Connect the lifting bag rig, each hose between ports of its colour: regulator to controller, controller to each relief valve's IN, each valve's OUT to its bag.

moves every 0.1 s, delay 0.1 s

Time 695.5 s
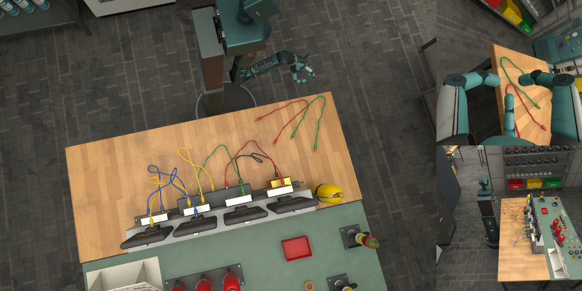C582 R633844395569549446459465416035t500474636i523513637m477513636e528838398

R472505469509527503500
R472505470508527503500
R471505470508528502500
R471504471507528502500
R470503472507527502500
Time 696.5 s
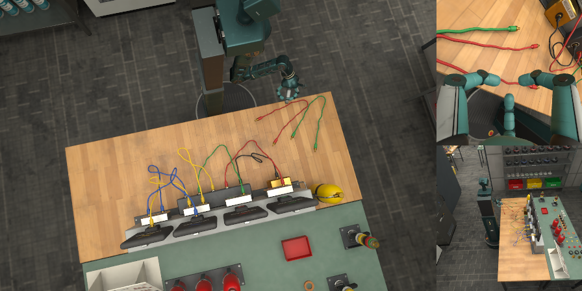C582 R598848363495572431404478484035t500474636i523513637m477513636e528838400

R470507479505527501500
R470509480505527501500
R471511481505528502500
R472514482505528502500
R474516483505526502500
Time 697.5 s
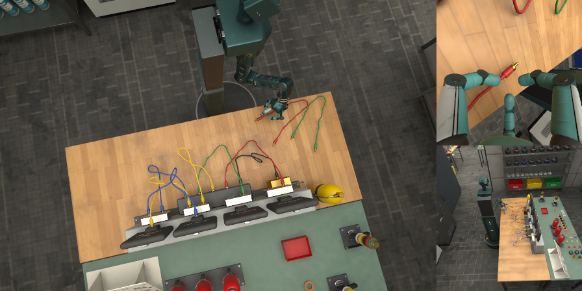C582 R570859346446580473425470560035t500474636i523513637m477513636e536838401

hold
R492510496
R485520492
R484522491
R487518493500499500500
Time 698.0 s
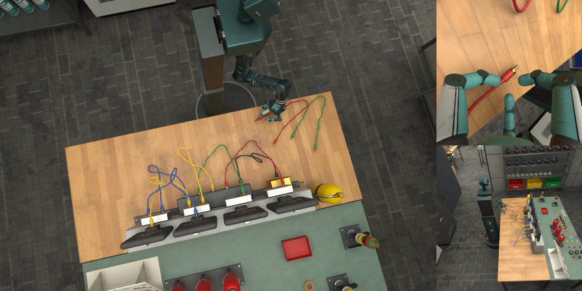C582 R567864344446580473426470560035t500474636i523513637m477513636e533838403

R490513495
R494508497
hold
R499502500
hold
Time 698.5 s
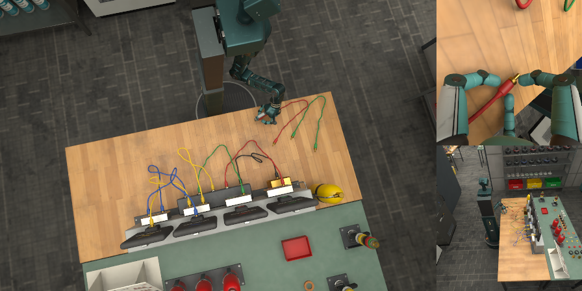C582 R562869342447580472425470559035t500475636i523513637m478513636e529838406

hold
Rt500505501i495497500m504498501
R500503500t500510501i490494500m509495501
Rt500501499i498499498m502499499
R500504500t500503498i495497497m505497497
R500504500500500501500t500505496i493496495m508496495
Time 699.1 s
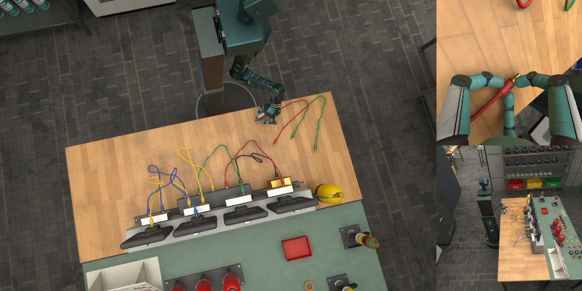C582 R562870342447580472425470559021t500481637i516509637m483510637e529838406

hold
hold
Ri498499499
R500499500i499499501
R499495500
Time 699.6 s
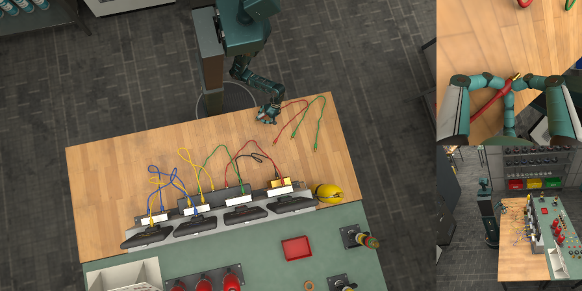C582 R562870342446580473425470559016t500482635i511506632m485509635e529838406

R500489499i501500502m505497497
R500485500t500503498i502501501m504497497
R500486500i502501501m504497497
R500489500m504497497
R500487500m504497497
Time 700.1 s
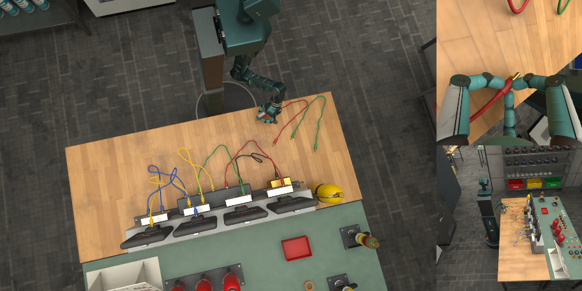C582 R562865342446580472425470559016t500482635i512507634m485509635e531838405

R500486500
R501491500
R500497500
hold
Ri500500501m504496497
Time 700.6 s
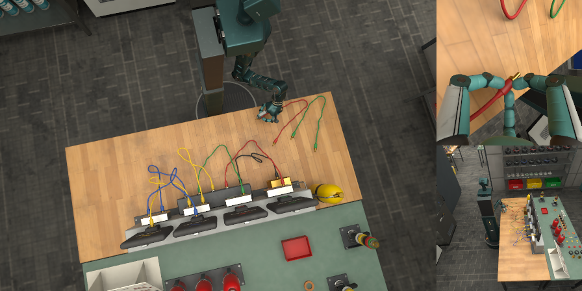C582 R562860342446580472425470559017t500482635i513507634m485509635e533838403

R499499499i499499500m505496496
R491495495500501503500t500506496i496498498m507494494
R481489490499501506500m508494494
R470482484499501509500t500508496i495497498m509493493
R463478480499501511500i497498499m509493493
